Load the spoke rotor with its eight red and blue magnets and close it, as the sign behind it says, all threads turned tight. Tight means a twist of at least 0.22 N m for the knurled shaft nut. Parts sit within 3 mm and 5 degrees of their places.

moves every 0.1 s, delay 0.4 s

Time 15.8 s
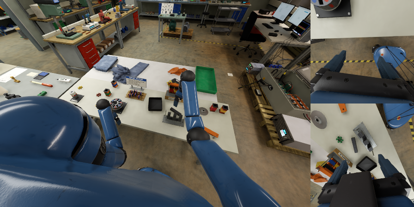C551 R546648374499600509435506424094e552620295 L420686354498600506588504453094e451654281

hold
B501501502
B504504506
B509508512
B513513519
B517517526
B520521531
B523524535
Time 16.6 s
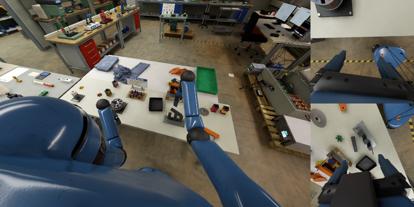C551 R546648374499600509435507424094e551620296 L420686355498600507588505453094e450654282

B526527540
B528530544
B530532547
B532534550
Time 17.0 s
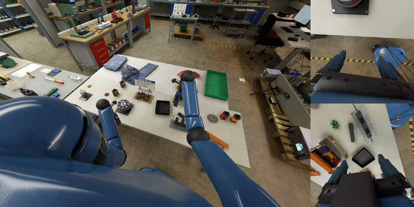C551 R546648374499600509435506424094e551620295 L420686354498600506588505453094e451654281

B533535552
B534536553
B534536553
B534536553
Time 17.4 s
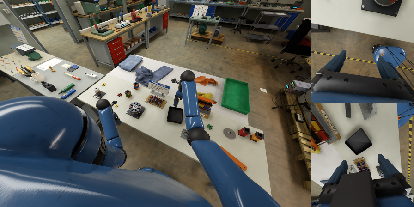C551 R546648374499600509435506424094e553620291 L420686354498600506588505453094e453654280

B533535551
B531534549
B529532547
B528529544
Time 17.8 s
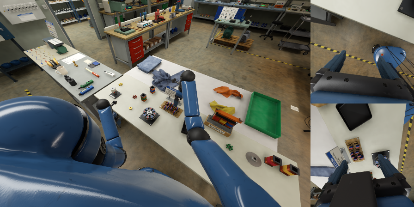C551 R546648374499600509435506424094e551620294 L420686354498600506588504453094e451654281

B526526539
B523523534
B519520530
R501499498 B515516525
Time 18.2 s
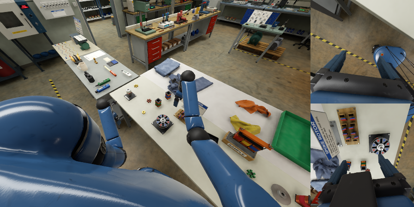C551 R547648374499600509435506424094e552620294 L420687354498600506588504453094e451654281

B512512518
B508507512
L501498498 B504503506
hold
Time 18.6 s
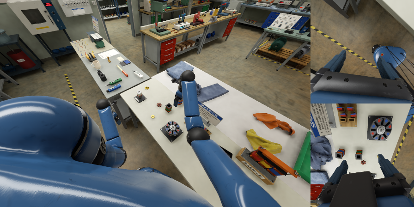C551 R547648374499600509435506424094e553620293 L420687354498600506588504453094e452654280

hold
hold
hold
hold
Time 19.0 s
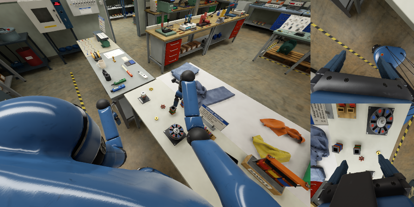C551 R547648374499600509435506424094e552620294 L420687354498600506588504453094e451654281

hold
hold
hold
hold
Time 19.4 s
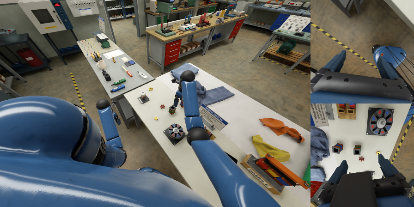C551 R546648374499600509435506424094e552620295 L420686354498600506588504453094e451654281

R504500498501498500500
R510503495502495500500
R525510489502489499500
R540518483501480497460
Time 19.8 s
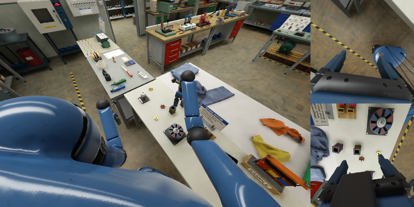C551 R546648374499600509435506424094e551620295 L420686354498600506588504453094e451654281

R551527477498469497460
R556533473495460496460
R557536472495454496460
R556537474496452497460
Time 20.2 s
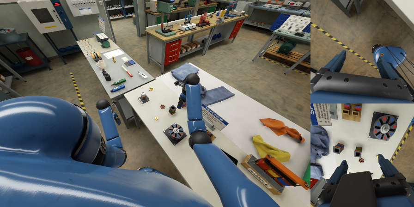C551 R557653369500599511450510414094e557626289 L420687354498600506588504453094e451654281

R555537474496455498460
R554536474497461498471
R546534478498471499500
R535530483499482499500
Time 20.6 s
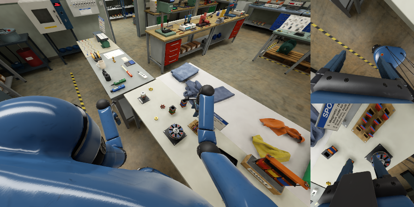C551 R582668358499600504514504401046e567634280 L420686354498600506588504453094e451654281

R520520490499490499500
R508511497
R501504500
R499501500
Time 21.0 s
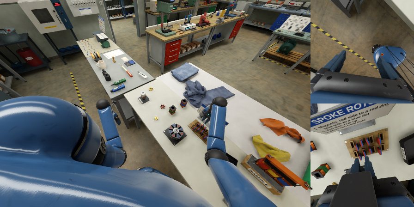C551 R602683348499600501556501417017e575638274 L420686354498600506588504453094e451654281

hold
hold
hold
R503500495
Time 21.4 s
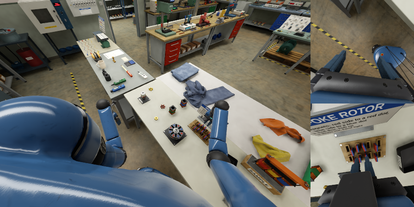C551 R604687347500600500559500419017e576638273 L420686354498600506588504453094e451654281

R507501489
R515503479500501500500
R521507472
R518516475500501500500
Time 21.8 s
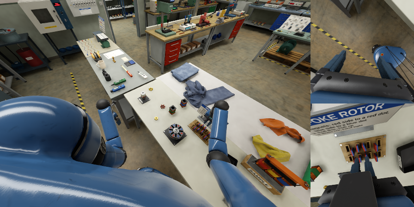C551 R604687346500600500558500419017e576638272 L420686354498600506588504453094e451654281

R511522484500501500500
R505523493
R501519499
R500511501
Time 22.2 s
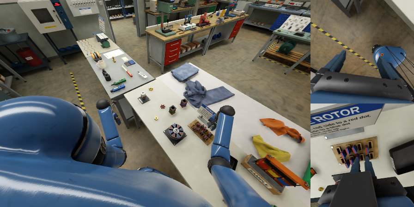C551 R612691337500600500557500418017e577642265 L420686354498600506588504453094e451654281

hold
hold
R500500499
hold
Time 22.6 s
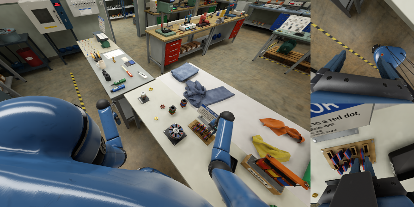C551 R613699335500600500557500418017e577643263 L420686354498600506588504453094e451654281

R500500500
hold
hold
R500500500
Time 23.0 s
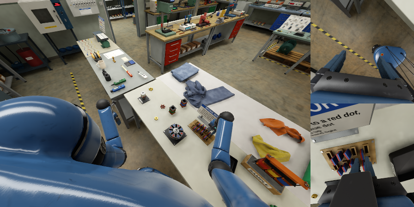C551 R613699335500600500557500418017e577643263 L420686354498600506588504453094e451654281

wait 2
R500502500
R500506500500499500500
R500512500
R501516500
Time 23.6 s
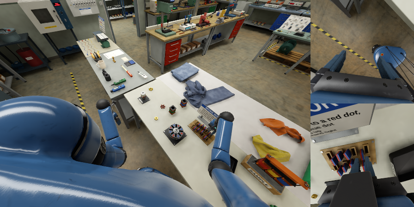C551 R613699335500600500557500418017e577643263 L420686354498600506588504453094e451654281

R501513500
R500508500
hold
hold
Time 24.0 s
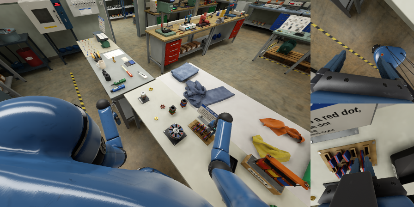C551 R613704335500600500558500418017e577643263 L420686354498600506588504453094e451654281

R500500500500500500482
hold
hold
hold
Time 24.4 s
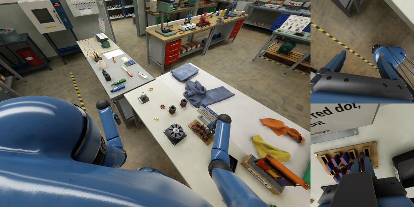C551 R613706335500600500558500418017e577643264 L420686354498600506588504453094e451654281

hold
hold
hold
hold
R500495499
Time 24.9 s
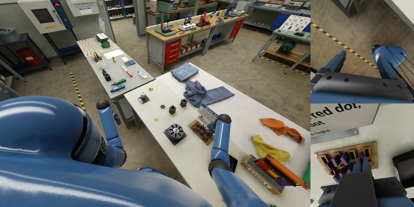C551 R613706335500600500558500418008e577643264 L420686354498600506588504453094e451654281

R500487499
R500474500
R499463500500497500500
R494461500500486500500
R487466500500474500500
R474479501500460500500
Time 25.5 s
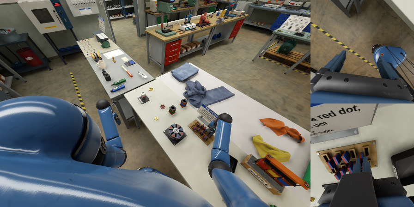C551 R613700335500600500558500418008e577643263 L420686354498600506588504453094e451654281

R461492502499449500500
R449498502499445500500
R442500503500444500500
R438500503500443500500
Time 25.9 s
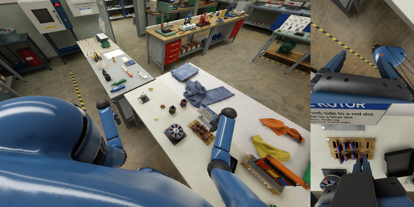C551 R607686335500600501584500446008e574644263 L420686354498600506588504453094e451654281

R438500502500443501500
R442500502500443501500
R448500502500444500500
R460500502500449500500
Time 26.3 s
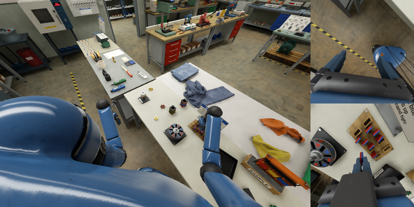C551 R582686336501600500596499528008e565647261 L420686354498600506588504453094e451654281

R473500501500456501500
R485500501500471501500
R494500500500486500500
R499501500500495500500
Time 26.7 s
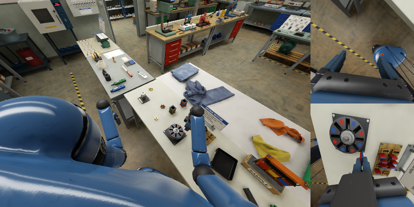C551 R559686337500600500536500593008e557648260 L420686354498600506588504453094e451654281

R500502500
R501502500
hold
R500501500
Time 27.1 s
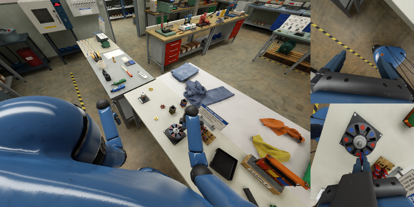C551 R556686338500600500516500599008e556647260 L420686354498600506588504453094e451654281

hold
hold
hold
hold
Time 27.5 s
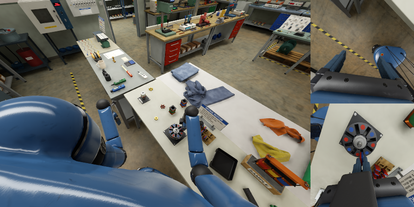C551 R556687338500600500516500599008e556648260 L420686354498600506588504453094e451654281

R499501500
R499503500
R499507500
R499511499
R500515499
R500516500
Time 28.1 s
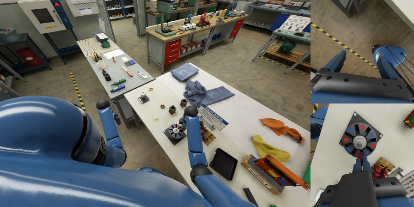C551 R555688338500600500516500599008e556648260 L420686354498600506588504453094e451654281

R500517500
R500517500
R500514500
R500510500
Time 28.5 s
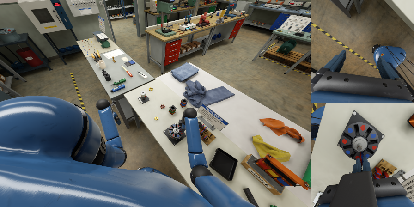C551 R555694338500600500516500599008e556648259 L420686354498600506588504453094e451654281

R500507499
R500506499
R500503499
R500499500
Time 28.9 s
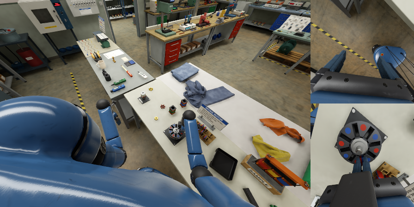C551 R555699338500600500516500599008e556648259 L420686354498600506588504453094e451654281

hold
R500498500
hold
hold
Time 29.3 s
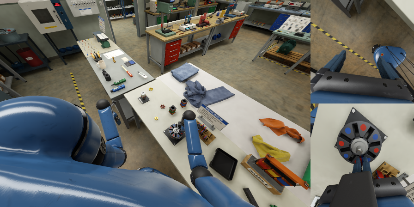C551 R555698338500600500516500599008e556648258 L420686354498600506588504453094e451654281

R500499500500500500510
hold
hold
hold
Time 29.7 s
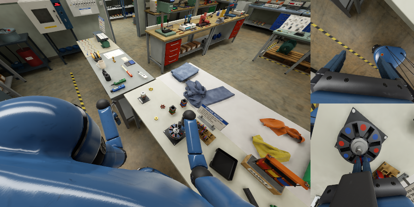C551 R555698338500600500516500599008e556648258 L420686354498600506588504453094e451654281

R500499499
hold
R500499500
R500496500
R500492500500501500500
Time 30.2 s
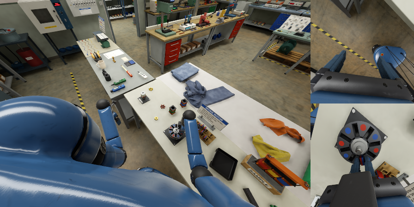C551 R555698337500600500516500599018e556648258 L420686354498600506588504453094e451654281

R501490500500503500500
R502490500500508500500
R507494501500523500500
R514498503500539500500
R523500505500549500500
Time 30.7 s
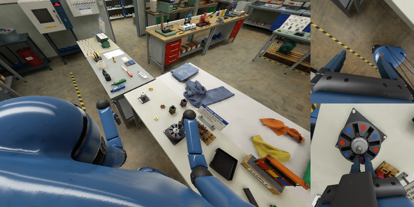C551 R555696338500600500517500598018e556648258 L420686354498600506588504453094e451654281

R532500506500554500500
R540500508500557500500
R545500510500557500500
R546500510500557500500
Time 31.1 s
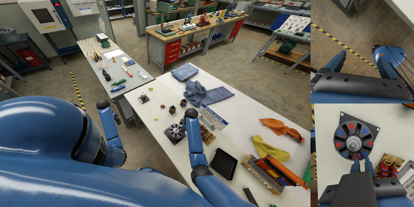C551 R560694339500600500557500582018e558648260 L420686354498600506588504453094e451654281

R543499509500557500500
R536499507500556500500
R528500506500554499500
R518501504500545499500
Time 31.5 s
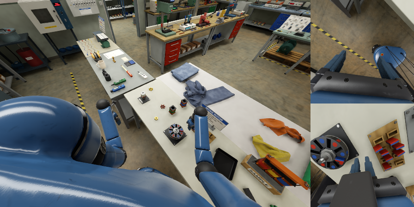C551 R578694342500600500599500510018e565645265 L420686354498600506588504453094e451654281

R510502502500533500500
R505507501500518500500
R501512500
R500511499
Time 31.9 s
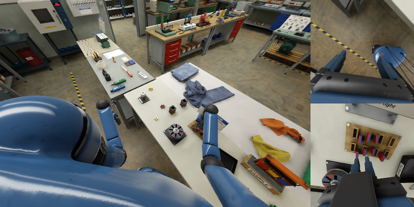C551 R593694345500600500570500429018e570641269 L420686354498600506588504453094e451654281

R500507500
R500503500
hold
hold
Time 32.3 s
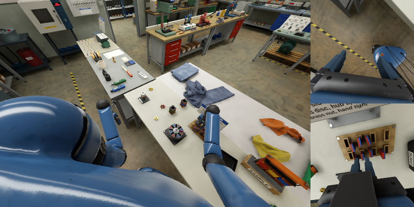C551 R594698346500600500558500418018e571641270 L420686354498600506588504453094e451654281

R499502499501500500497
R500506499
R500512500
R500515500
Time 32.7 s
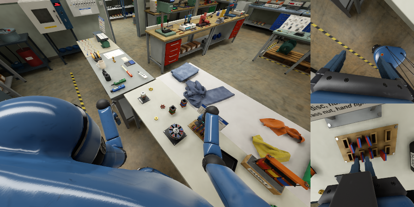C551 R594699346500600500558500419018e571641270 L420686354498600506588504453094e451654281

R500513500
R500508500
R500503500
hold
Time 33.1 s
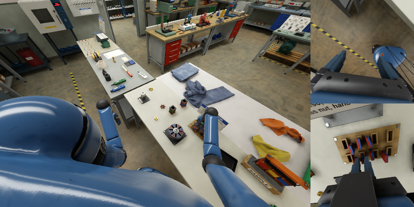C551 R594704346500600500558500419015e571641269 L420686354498600506588504453094e451654281

hold
R500500500500500500485
hold
hold
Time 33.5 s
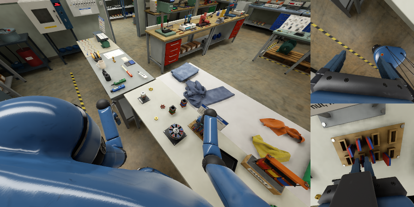C551 R594706346500600500558500419015e571641269 L420686354498600506588504453094e451654281

hold
hold
hold
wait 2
R500495499
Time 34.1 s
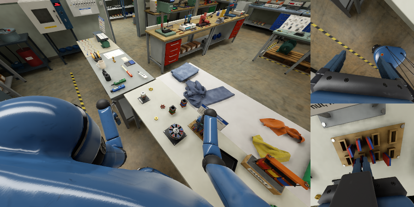C551 R594706346500600500558500419008e571641269 L420686354498600506588504453094e451654281

R500487499
R500474500
R498462500
R488460500
R476466500
R460479500
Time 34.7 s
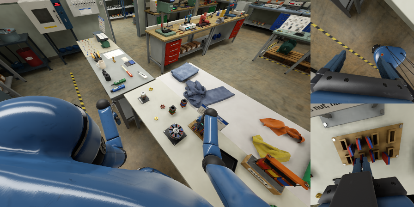C551 R594702346500600501558500419008e571641269 L420686354498600506588504453094e451654281

R446492500
R439498500
R440500500
R450500500
